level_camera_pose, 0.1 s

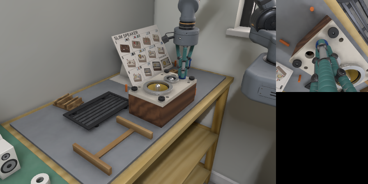R 197 385 906, 1 100 0, 77 -1 -63, 12. Base. Camera 524, 0 47 89, 100 0 0
R549596477501600500577499437012 B500500500

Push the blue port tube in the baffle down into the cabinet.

R549594477
